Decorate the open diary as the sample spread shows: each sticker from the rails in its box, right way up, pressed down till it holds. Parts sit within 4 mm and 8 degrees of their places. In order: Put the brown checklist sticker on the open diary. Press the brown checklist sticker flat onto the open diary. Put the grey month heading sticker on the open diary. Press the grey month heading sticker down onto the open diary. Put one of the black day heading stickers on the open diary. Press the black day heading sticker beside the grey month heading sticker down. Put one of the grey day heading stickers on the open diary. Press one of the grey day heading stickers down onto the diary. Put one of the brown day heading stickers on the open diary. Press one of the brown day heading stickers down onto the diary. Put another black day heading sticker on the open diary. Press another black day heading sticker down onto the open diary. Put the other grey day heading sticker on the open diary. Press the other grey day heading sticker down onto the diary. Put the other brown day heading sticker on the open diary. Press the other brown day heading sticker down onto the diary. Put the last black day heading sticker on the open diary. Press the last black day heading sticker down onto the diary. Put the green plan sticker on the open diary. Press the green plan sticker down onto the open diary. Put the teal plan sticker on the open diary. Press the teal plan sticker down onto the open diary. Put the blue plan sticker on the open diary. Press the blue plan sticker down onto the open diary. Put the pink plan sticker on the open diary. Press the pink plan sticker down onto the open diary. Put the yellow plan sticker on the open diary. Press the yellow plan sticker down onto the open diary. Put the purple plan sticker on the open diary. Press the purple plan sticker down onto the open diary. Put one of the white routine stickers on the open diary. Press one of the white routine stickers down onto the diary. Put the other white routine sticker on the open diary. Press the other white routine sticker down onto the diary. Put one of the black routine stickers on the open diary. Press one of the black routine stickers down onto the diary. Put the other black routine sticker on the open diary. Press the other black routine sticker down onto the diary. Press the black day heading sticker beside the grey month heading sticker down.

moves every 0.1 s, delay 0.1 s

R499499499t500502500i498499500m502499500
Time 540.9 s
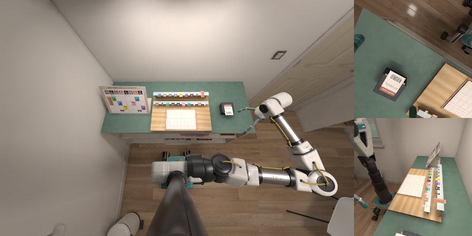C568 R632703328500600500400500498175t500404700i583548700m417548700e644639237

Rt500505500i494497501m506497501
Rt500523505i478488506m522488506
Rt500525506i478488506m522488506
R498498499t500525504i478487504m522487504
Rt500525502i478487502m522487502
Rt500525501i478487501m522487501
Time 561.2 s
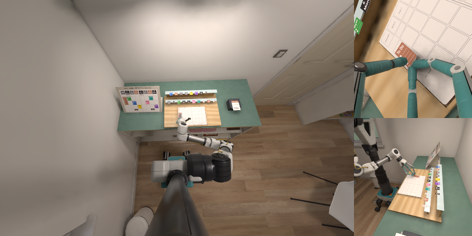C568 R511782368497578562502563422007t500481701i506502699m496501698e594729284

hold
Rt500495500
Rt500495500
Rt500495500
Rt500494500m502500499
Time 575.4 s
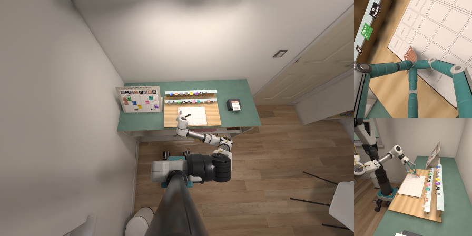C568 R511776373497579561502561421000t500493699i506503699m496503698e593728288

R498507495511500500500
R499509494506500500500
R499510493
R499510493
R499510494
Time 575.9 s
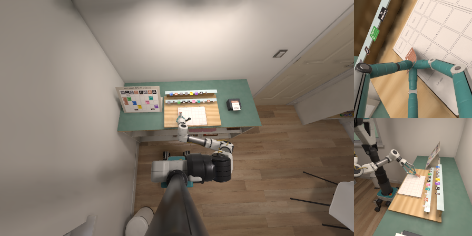C568 R511778372497569572502572431000t500493699i506503699m496503698e594730282

R499508495
hold
R499502498
hold
hold
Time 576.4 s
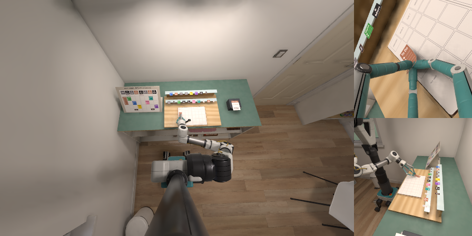C568 R511782371497569572502572431000t500493699i506503699m496503698e594730281

hold
R499500499500499500500
R500500498500498500500
R500501498500497500500
R500501498499498500500
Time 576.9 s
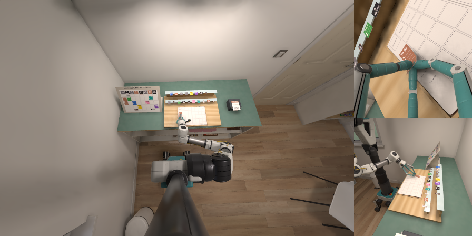C568 R511782370497569572502572431000t500493699i506503699m496503698e595730281

R499501500495499500500
R499500501492499499500
R499499502490499499500
R499499501490499499500
hold
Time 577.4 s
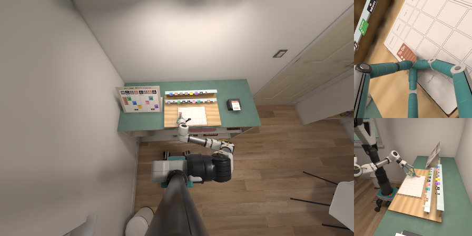C568 R511783370495574567504567426000t500493699i506503699m496503698e595729283

R499499500496500500500e498500501
Re499501498
R499499499
hold
hold
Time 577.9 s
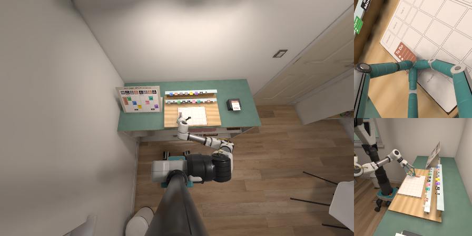C568 R511783370495578562505563422000t500493699i506503699m496503698e595729284

R498499499499500497500
R497499499499500495500
hold
R497499499499500497500
hold
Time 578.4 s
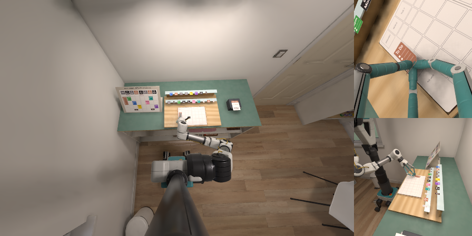C568 R511784370498579562507562422000t500493699i506503699m496502698e593729286

hold
hold
Rt500497499m502499500
Rt500496500m502498499
R499499499t500492503
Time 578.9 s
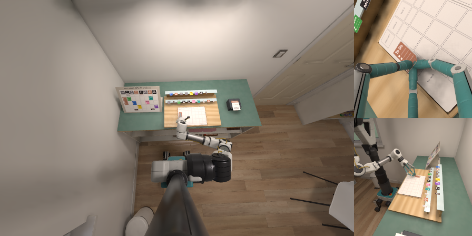C568 R510784370499579561508561421000t500492699i506503699m496502698e592729286

Rt500492502m501500499
Rt500492502m501501500
Rt500494501
Rt500493501
Rt500494501m501500500
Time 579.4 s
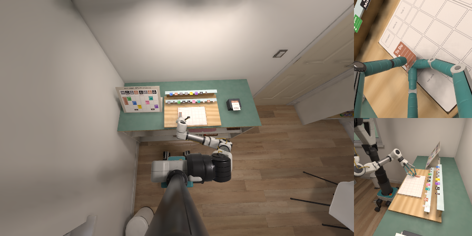C568 R510784370499579561508561421008t500480701i506503699m496502698e592729286

Rt500494500
Rt500494500
Rt500495500
Rt500494500
Rt500494500
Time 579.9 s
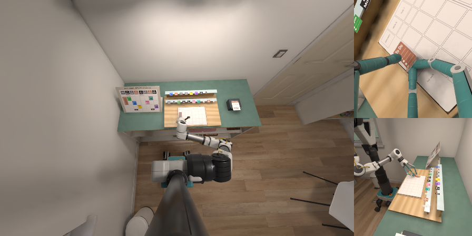C568 R510784370499579561508561421014t500470702i506503699m496502698e592729286

Rt500494500
R499498500496501501500t500494500
R500497501489502503500t500494500
R500496502482502503500t500494500
R500496502477502502500t500494500
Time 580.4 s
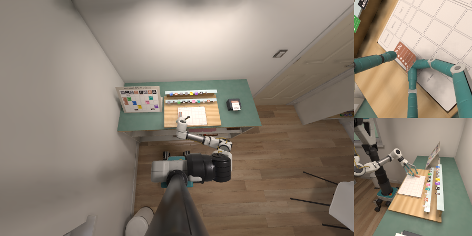C568 R511784370498581558506558419021t500460702i506503699m496501698e592729287

R499497501475501500500t500495499
R499497500475501499500t500495499
R499498500476501499500t500495499
R499498501477501499500t500494499
R499499501478500499500t500494499
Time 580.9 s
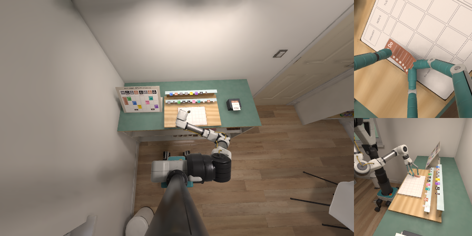C568 R511784369498596529504529404027t500451701i506502699m495501698e587726298

R499499501480500499500t500493499
R499499501485500499500t500493499
hold
Rt500497500
hold
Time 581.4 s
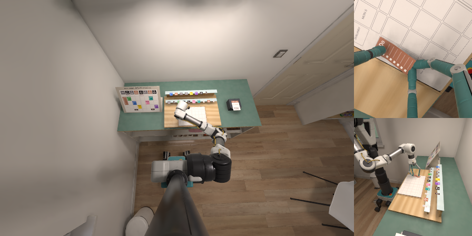C568 R511784368500600504503504400034t500441699i505502699m495501698e581722306

R499499499
hold
R499499500499500500500
R499499501493500500500
R499499503486500500500
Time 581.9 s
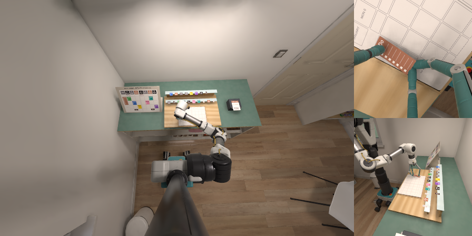C568 R511784368500600503503503400035t500439700i505502699m495501699e581722307

R499500504483500499500
R499500504484500499500
R498502501487499499500
R499504499489500500500e490491513
R499506496e498492509
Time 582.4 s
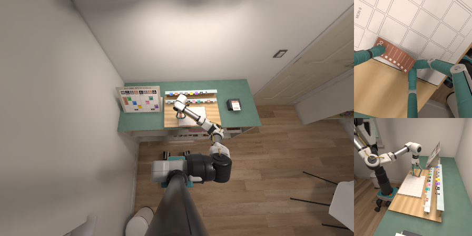C568 R511784369500599485503485401034t500440699i505502699m495501699e574719314

R499507492496500500500e505494504
R500508487e508499499
R500507483
R500507480
R500507477e510500496
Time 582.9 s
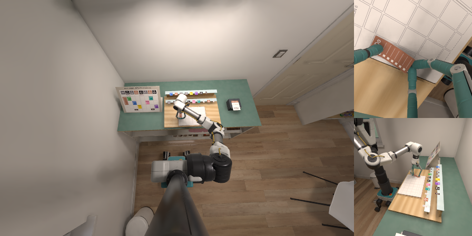C568 R511783368500599483503483401038t500435699i505502699m495501698e576717315

R501507475t500504500e514496498
R501507474e514496497
R501506473
R501506472
R501506472
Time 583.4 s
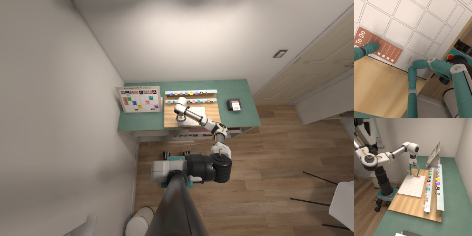C568 R511783360500599484503484401042t500429697i505502699m495501698e581716313

R501506475t500504501e510500496
R501505482
hold
hold
hold
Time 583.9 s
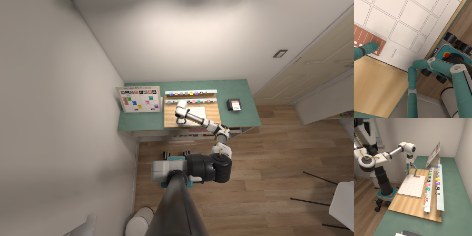C568 R511783353500599483503483401042t500428697i505502699m495501698e585716312

Rt500504501
hold
R500501495
R500493495e502494505
R500486501500500500500e507486509
R500482511507500500500e512482510
R500482520515500500500
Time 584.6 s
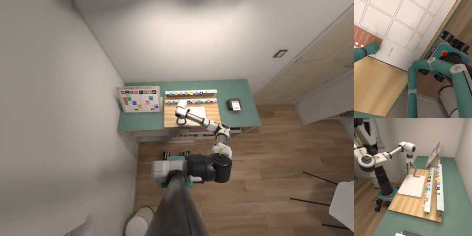C568 R511782352500598482503482402040t500432698i505502699m495501698e586715312

R500484525520500500500
R501487527522500501500
R500487529524500501500
R500489529524500501500
R500489530524500501500
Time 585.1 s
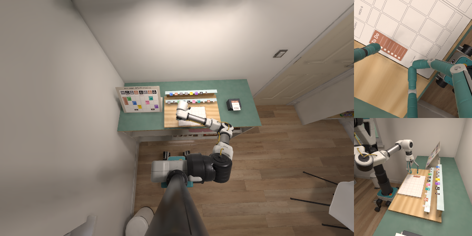C568 R512776364499600507503507400040t500432698i505502699m495501698e591711313

R499489529524500501500e509506488
R500489530524500501500e507509486
R500490529524500501500
R500490530525500501500
R500492530525500501500
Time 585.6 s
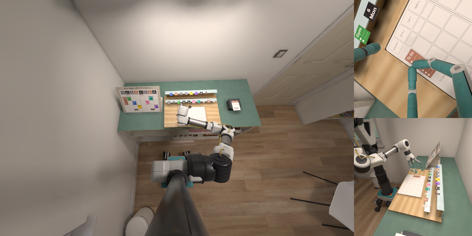C568 R512771379498592539503539408040t500432698i505502699m495501698e594713309

R500493531525500501500
R500496531525500501500
R500498531524500501500
R500500532524500501500
R500501532525500501500
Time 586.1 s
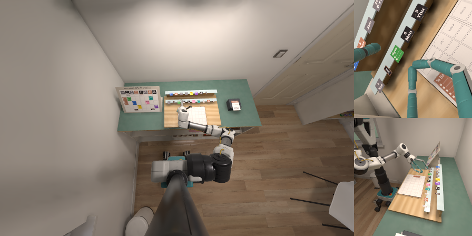C568 R512768394497574568502568426040t500432698i505502699m495501698e595716305

R500503532525500501500
R500504532525500501500
R500504533525500501500
R500504534525500501500
R500504532523500500500
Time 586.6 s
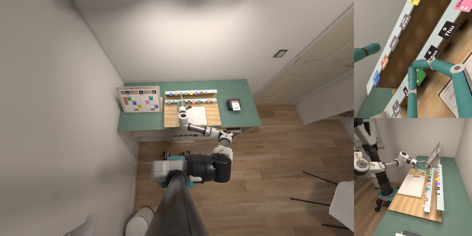C568 R513767409497547588501588453040t500432698i505502699m495501698e592721301

R499504528520499500500
R499502521516499500500
hold
hold
hold
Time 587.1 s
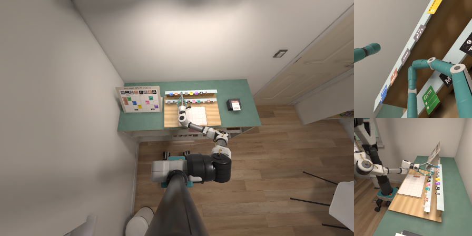C568 R513768421497522597500598478040t500432698i505502699m495501698e585724301

hold
hold
Rt500509500
hold
Rt500509500
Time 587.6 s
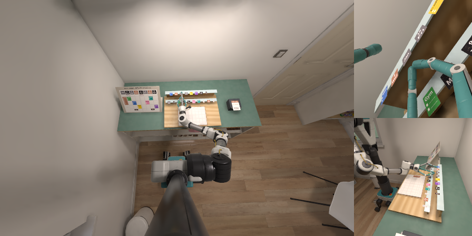C568 R513767421497521598500598479036t500438698i505502699m495501698e585724301

Rt500508500
Rt500507500
R499499499t500506500
Rt500505501
Rt500505501
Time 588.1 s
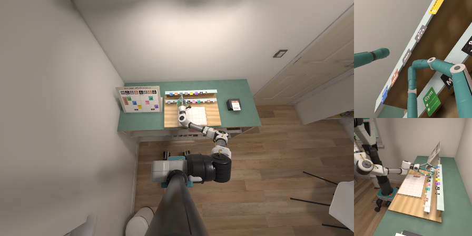C568 R513767421497521598500598479028t500449698i505502699m495501698e585724301

Rt500505501
Rt500506500
Rt500506500
Rt500505500
Rt500505500
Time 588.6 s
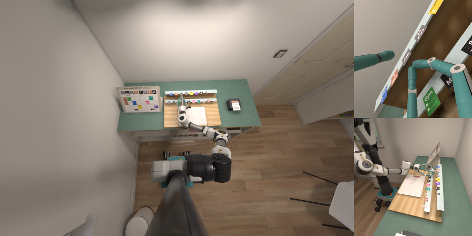C568 R513768421497521598500598479022t500458699i505502699m495501698e585724301

Rt500505500
R499499502t500505500
R499499508t500504500
R498498512t500504500
R498498513t500504500
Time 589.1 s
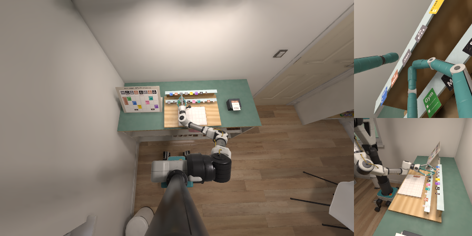C568 R513768423497521598500598479017t500466699i505502699m495501698e584724302

R498498511t500504500
R499497507t500504500
Rt500504500
R499497501t500504500
Rt500504500
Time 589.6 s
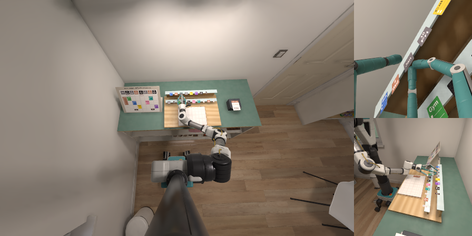C568 R513767426497521598500598479013t500472699i505502699m495501698e583723304

Rt500504500
Rt500503500
hold
Rt500502501
Rt500502501
Rt500502501
Rt500503500
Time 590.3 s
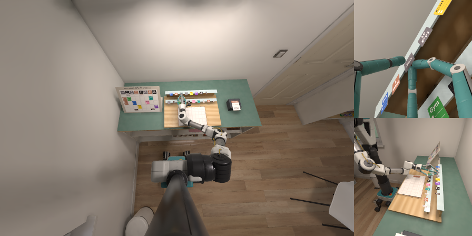C568 R513767426497521598500598479009t500479700i505502699m495501698e583723304

Rt500504500
Rt500504500
Rt500504500
Rt500505500
Rt500505499
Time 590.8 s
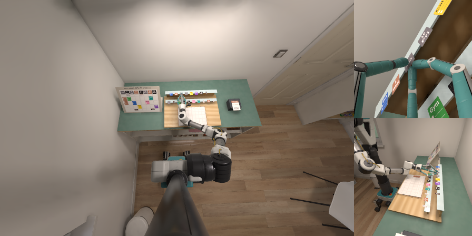C568 R513767426497521598500598479005t500485700i505502699m495501698e583723304

Rt500505499
hold
Rt500505499
Rt500504500
Rt500504500
Rt500505499
hold
Rt500506497
hold
Rt500506497
Rt500507498
R499498499t500506498
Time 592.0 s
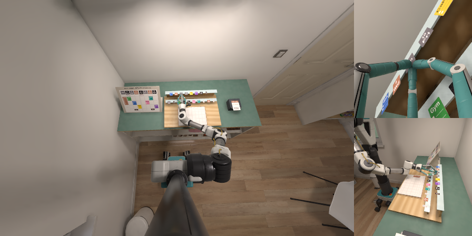C568 R513767427497521598500598479001t500491699i505502699m495502699e583723304

R499496499t500505499
R499494499
R499491499t500504500
R499489496498500500500t500502500
R500486491494500500500
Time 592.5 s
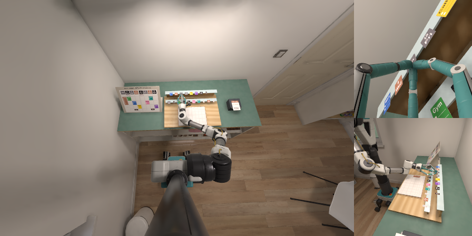C568 R513765426497521598500598479000t500492700i505503699m495503699e583723304

R500486485489500500500t500501499
R501487480483500500500t500500499
R500490476479500499500t500499499
R499494473477500499500t500499499
R497498470476500499500
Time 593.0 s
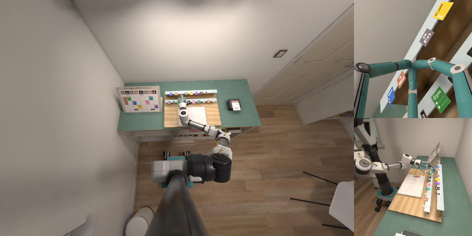C568 R513762420497540592500592460001t500491699i505503699m495502699e589721303

R496501468475500499500t500501500
R495503468475500498500t500502501
R495505468475500498500t500503501
R495509470475500498500
R495513473475500499500
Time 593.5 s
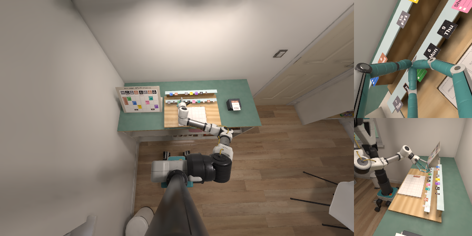C568 R512765406497568573502573432001t500491700i505503699m495502699e592716307

R495519477475500499500t500502499
R494524483475500499500t500502498
R494525488475500499500t500500499
R494525492477500499500t500500499
R495519494482499499500
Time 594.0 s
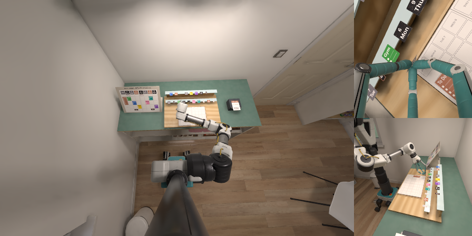C568 R511775397498589546502546411001t500491699i505503699m495502699e588713312

R497512495
R498504497495500500500
Rt500502500
Rt500502501
Rt500503501
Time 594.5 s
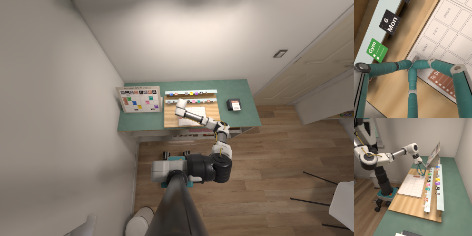C568 R510780395498594534503534406001t500491699i505503699m495502699e584712316

hold
Rt500502499
Rt500501498
Rt500497499
hold
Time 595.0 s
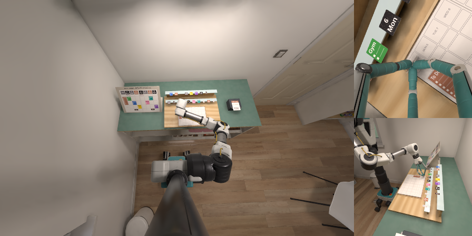C568 R510780395498594534503534406001t500491700i505503699m495502699e584712316

Rt500497499
Rt500496500
Rt500495500
Rt500494501
Rt500495500
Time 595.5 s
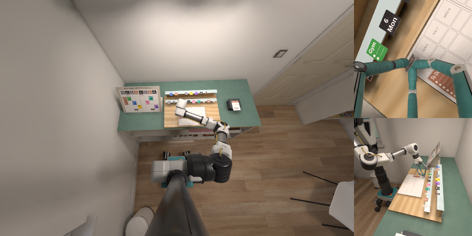C568 R510780395498594534503534406005t500485699i505502699m495502699e584712316

hold
hold
hold
R500502499497499500500
R500505499494498499500
R500506499490498499500
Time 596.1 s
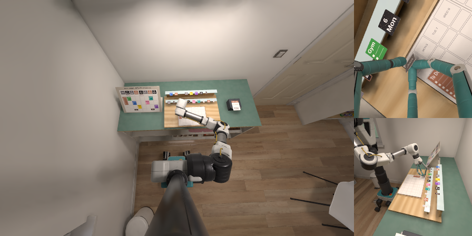C568 R510781395498595532503532405008t500481699i505502699m495502699e584712316

R499505498488498499500
R499502498486499499500
R499502497485500499500
R499502498484500499500
R499502498485500500500
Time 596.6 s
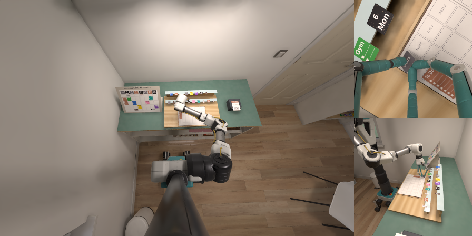C568 R510783393499599515505515401008t500480699i505502699m495502699e580709320

R499503499486500499500
R499503498487500499500
R499505499488500499500
R499505499489500499500
R499507500491500500500t500500501
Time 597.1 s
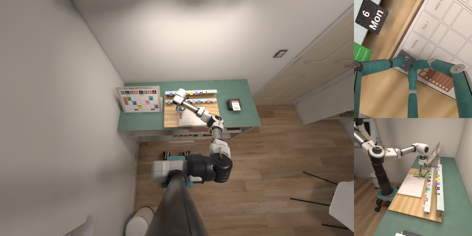C568 R510785391500600496505496400008t500480699i505503699m495502699e572706325

R498506499493500500500
R499507497
hold
R499507495t500498501
hold
hold
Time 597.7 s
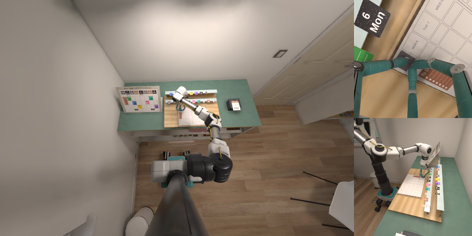C568 R510785392500599489505489401007t500482699i505502699m495502699e567704328

R499499495
R500492496t500499501
R501489497503500500500
R503488500510500500500
R504491500517500500500
R505494500521500501500
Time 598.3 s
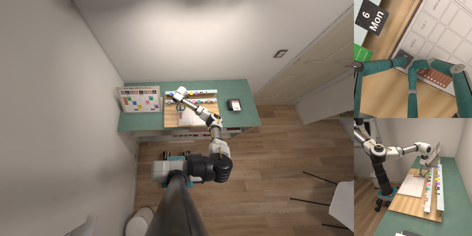C568 R511783391500600492505492400008t500481700i505502699m495502699e571704327

R505497499523500501500
R505498500524500501500
R505499499525500501500
R504499500525501502500
R504500500525501502500
